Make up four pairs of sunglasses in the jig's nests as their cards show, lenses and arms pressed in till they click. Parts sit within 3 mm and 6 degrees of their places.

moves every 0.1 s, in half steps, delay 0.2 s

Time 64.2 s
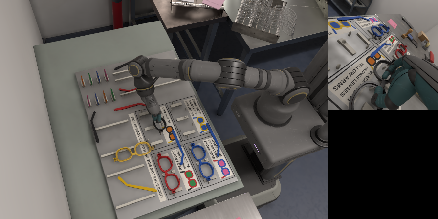C558 R509765402505600502538500408011t514522591i514554592m505537555e562691400

hold
hold
hold
hold
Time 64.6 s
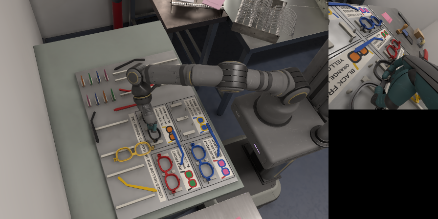C558 R505766394500600500535500406011t514522591i514554592m505538553e563691398

hold
R500498502
hold
hold
R500500502
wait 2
R500502500503498493500
R498504500508498487500
R498506500509498482500
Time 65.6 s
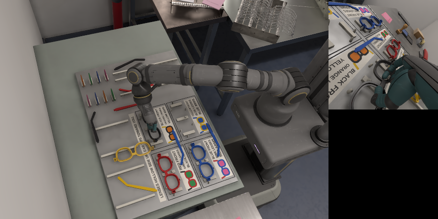C558 R505766394500600500535500406012t514522591i514554592m505538553e563690398

R498506500511500480500
R498506500509500480500
R496508501509500480500
R498512500
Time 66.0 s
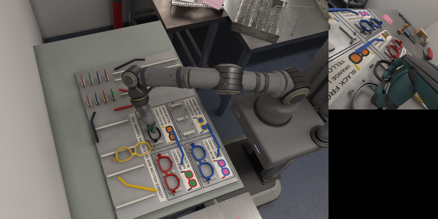C558 R505767394510599505536501407012t514522591i514554592m505538553e561696399

R498514500503500493500
R500512500
R500510500
hold
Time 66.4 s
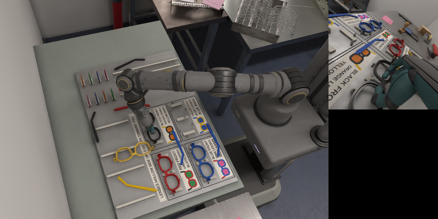C558 R505769394519598509537502407012t514522591i514554592m505538553e558703401

hold
hold
Rt500505498i501494498
Rt500502499i500498499
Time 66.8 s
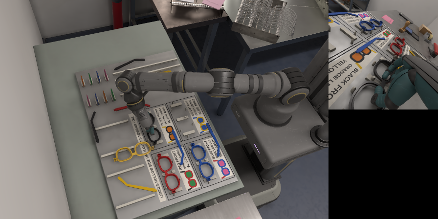C558 R505770394519598509537502407012t514522591i514554592m505538553e558704402

Rt500499500i500501500
Rt500498500
Rt500497500i500502500
Rt499494500i499507500m500499503
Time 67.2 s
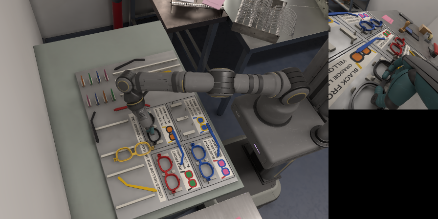C558 R505770394519598509537502407012t514522591i514555592m505538553e558704402

Rt499496500m500499506
Rm500499506
Rt500500499m500500505
Ri500500499m500500503
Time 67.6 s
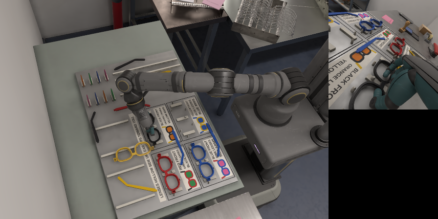C558 R505770394519598509537502407019t514517591i514560592m505537556e558704402

R500498500m500500502
R500486500
R500468498500504502500m500500501
R497446490503518506500
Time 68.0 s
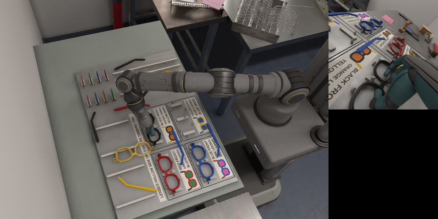C558 R505770394519598509537502407020t513517590i514561591m505536561e558704402

R491430481504532512500
R488418474506546515500e539412462
R487416470507554517500
R485422466507558517500
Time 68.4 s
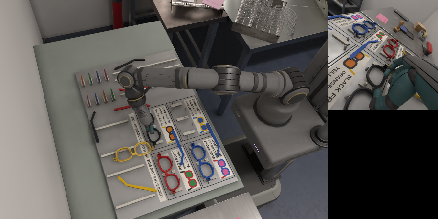C558 R504762393516598509527504404020t513517590i514561591m505536562e561695399

R485432466507558517500
R485450466507558519500
R485466466507558519500
R485484466507558519500
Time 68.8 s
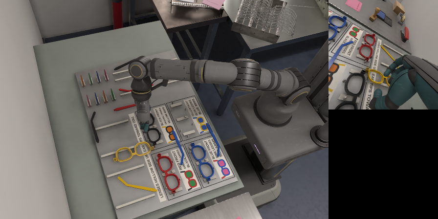C558 R501748387509599509492510401020t513517590i514561591m505536562e570680392

R483496466507556519500e550472458
R483512466507556519500
R483524466509558519500
R483544466509558519500
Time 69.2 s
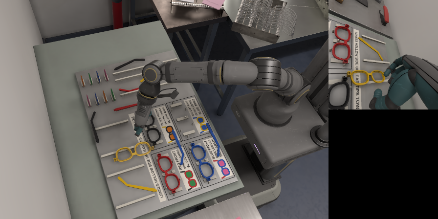C558 R498744381500599512455511411020t513517590i514561591m505536562e580672386

R483560466509558519500
R483572466507556519500
R485572466507554519500
R486560472507546517500e518558432
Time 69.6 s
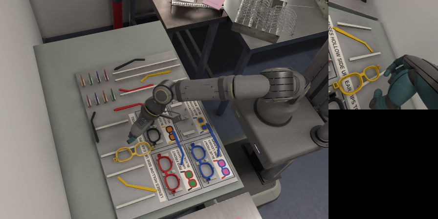C558 R494752374494598519422507438020t513517590i514561591m505536562e587674374

R488542477506536513500
R492520487503522508500
hold
hold
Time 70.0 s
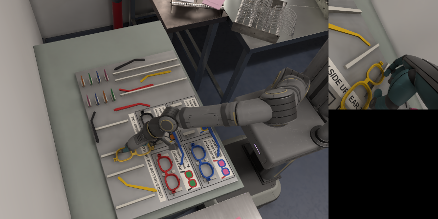C558 R492762369491597524408501460020t513517590i514561591m505536562e589681365

hold
hold
R498520502500500500500
R497538505
R495544507
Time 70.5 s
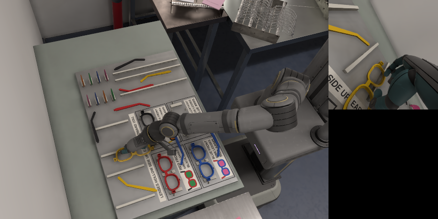C558 R492763368490596525407500464020t513517590i514561591m505536562e590684363

R495534507
R497524505
R498518502
hold
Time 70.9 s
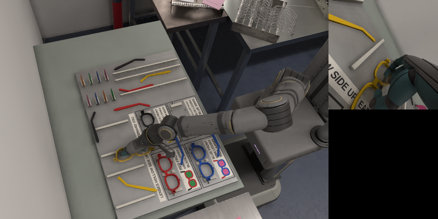C558 R491769369490596525407500464020t513517590i514561591m505536562e587686364

hold
R500500502
hold
hold
Rt500503500i500498500
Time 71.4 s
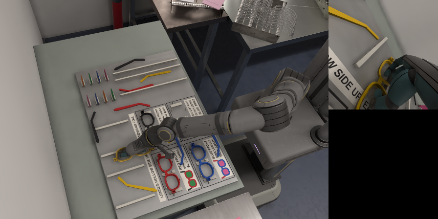C558 R491772369490596525407500464020t513517590i514561591m505536562e586686364

Rt501505500i501495500
hold
Ri501495500
Rt500502500i500495500
Rt500502500i500496500
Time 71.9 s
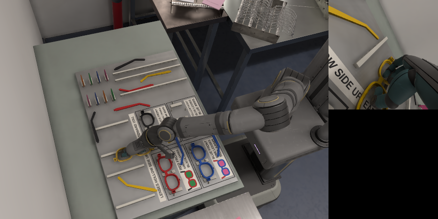C558 R491772369490596525407500464013t514521590i515557591m505536562e586686364

Rt500499500i499500500
Rt500501499i500498499
R498498502t500502499i501497499m500500498
R498488502500502500500m500500497
R499472504498504500500t500503499i501495499
R500456514492512503500t500504499m500500497
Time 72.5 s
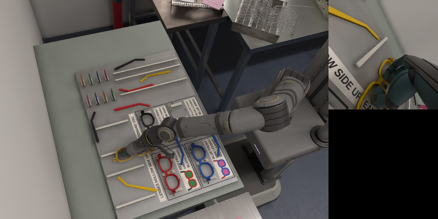C558 R491772369490596525407500464011t514522590i515554591m505536561e586686364

R502444526484524504500t500505498i500493497
R504438538479536507500t501506498i501492497m500500497
R505440546475546508500e529482493
R510442549475550508500
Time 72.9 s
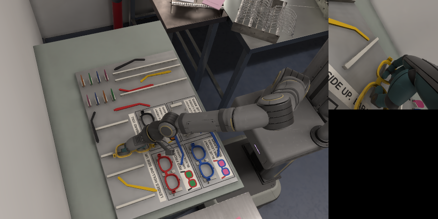C558 R491765371490597521404497471011t514522591i515554592m505536558e589683365

R514444552477552508500t500507497m500500498
R522450553479554505500
R529460554481556505500
R536474551482556503500m500501498
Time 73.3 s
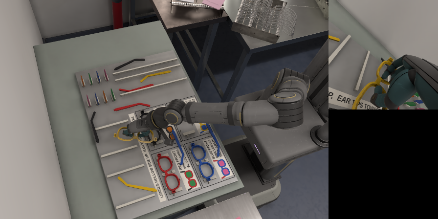C558 R493754379490599509401490502011t515522591i515554592m505536556e594680363

R542486552484556500500
R550498551486556500500e533542463
R558506550488558498500e533548463
R568518548491558495500e535554462
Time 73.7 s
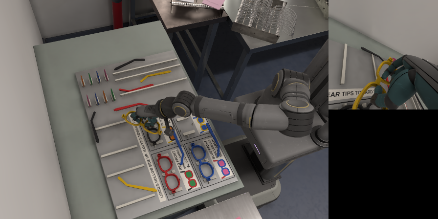C558 R499749388489599500408490537011t515522591i515554592m505537553e601682358

R576530547493558493500e533554467
R584546546495556493500e532556471
R588558543497554490500e534558472
R591562539500550488500
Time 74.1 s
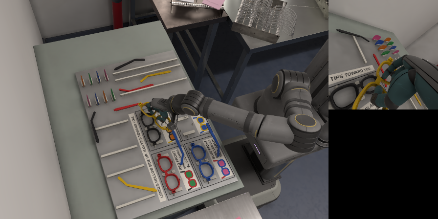C558 R511751397491600497427495568011t515522591i515554592m505537553e607691352

R588560535502546488500
R577546529504538489500
R560528521505528491500
R534512513503516493500
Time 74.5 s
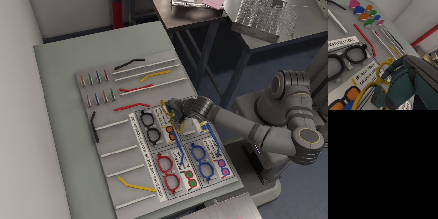C558 R528762404496600498452500588011t515522591i515554592m505537553e613701348

hold
hold
hold
hold
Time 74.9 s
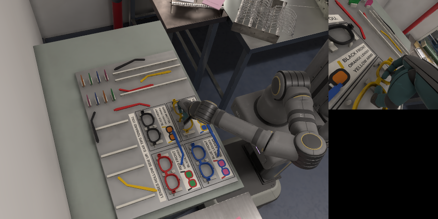C558 R536766407500600501464499593011t515522591i515554592m505537553e616704347

R500500502
R500502502497500505500
R502506502494498511500
R502508500491498518500
R502508500491498520500
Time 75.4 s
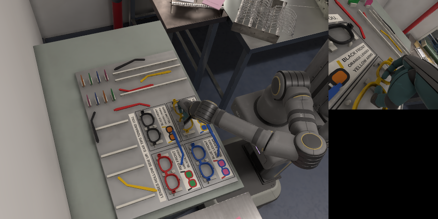C558 R536766407498600500464500593011t515522591i515554592m505537553e616704347

R500508502491498522500
R500510502489496522500e517484503
R502512502491498518500
R500514502
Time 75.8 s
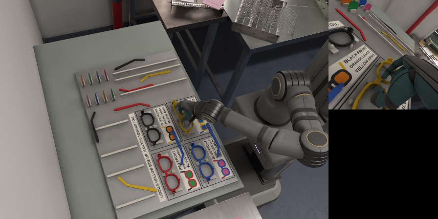C558 R536768407484598493462501593011t515522591i515554592m505537553e620701347

R500514500
R498512502
R498508500
hold
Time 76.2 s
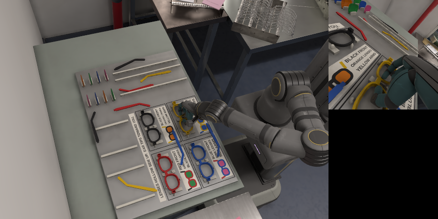C558 R536770407480597490462501592011t515522591i515554592m505537553e621700347

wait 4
R498502502
hold
hold
hold
Rt500503498i501496498
Rt499500500i500499500
Rt500499500i500501500
Rt500498500i500502500
Rt500497500i500503500
Rt499496500i499505500m500500501
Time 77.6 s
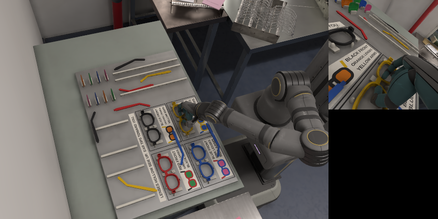C558 R536771407480597490462501592012t515522591i515554592m505537553e620700347

Ri499505500m500499505
Rt499499499i499503499m500500505
Rm500500505
Rm500500505
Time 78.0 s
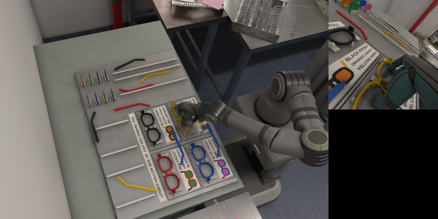C558 R536771407480597490462501592018t514518591i514560592m505537556e620700347

R498494500
R498486500
R498474500m500500501
R500462502
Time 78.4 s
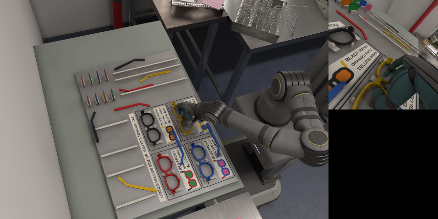C558 R536771407480597490462501592018t514518590i514560591m505537561e620700347

R498464502
R498478502
hold
hold
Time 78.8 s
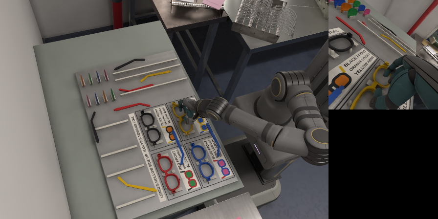C558 R536765407480597490462501592018t514518590i514560591m505537562e622698348

hold
Rt500500501i500501502
Rt501496507i499507508
Rt500486513i498518513
Rt501476512i499523510
Rt499478506i500517504
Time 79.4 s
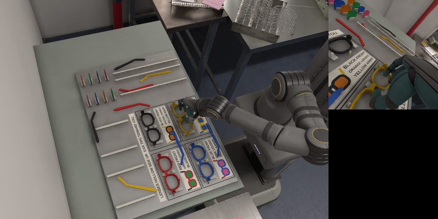C558 R536764407480597490462501592023t514515595i513565598m505537562e622698348

Ri501510499
Rt499494498
Rt499497499
hold
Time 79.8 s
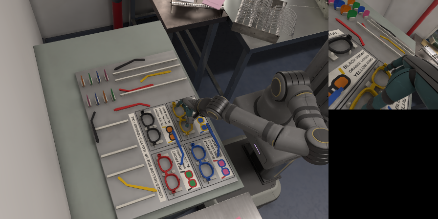C558 R536764407480597490462501592058t513491604i513588604m505537562e622698348

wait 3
R472486512495500509500t500509501i500490501
R443474523491500518500
R414460535486502524500t500508501i500491501e426462518
R403456541484504529500t500505500i500494501
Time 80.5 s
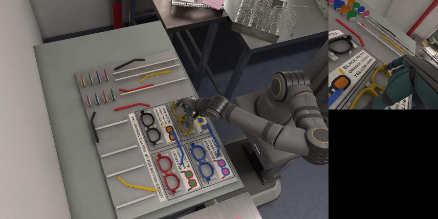C558 R533763407477597489462502592053t513494604i513583605m505537562e618696348

R396456544483504533500t500505500
R394462545483504535500t500502500i500496500e411464542
R390474547481504535500t500507501i500491500m500500499e407484543
R388486546481504535500t500503500i500499500m500500501e407512539
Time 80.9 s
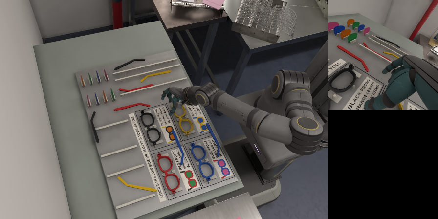C558 R515755414460589480463504593042t513502604i513575606m505537562e602689355

R386500546481504537500t500501500i500503500m500500501e406540535
R388512546481504537500e408562534
R390524545481502535500e412580536
R395530542483502533500
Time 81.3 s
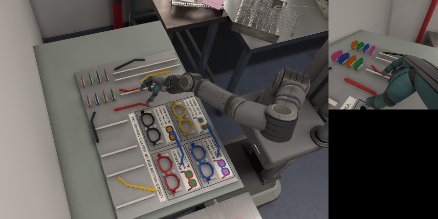C558 R497752421443578473464507593037t513505605i513572606m505536562e589691360

R414528533486502528500
R437522524489502522500
R466512513
R485504506
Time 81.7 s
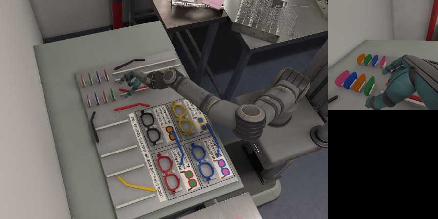C558 R478756429429562467464509593039t513504605i513575605m505537563e575704367

R496500501498500502500
hold
hold
R491520497500500498500
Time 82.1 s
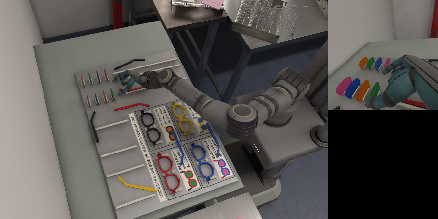C558 R473757431425557465464510593039t513504605i513575605m505537563e572708370

R483536495499500496500
R479544493
R483536493498498498500
R487526494
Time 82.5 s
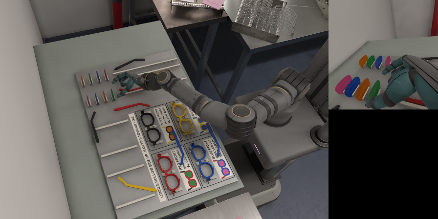C558 R471762430426557465464511593039t513504605i513575605m505537563e570711371

R491516495
hold
hold
R500500502
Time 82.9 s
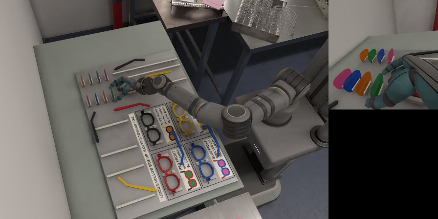C558 R469766429426557464463512592039t513504605i513575605m505537563e569713372

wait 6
Rt500503500i500496500
hold
Rt500503500i500496500
Rt500503500i500497500
Rt500503500
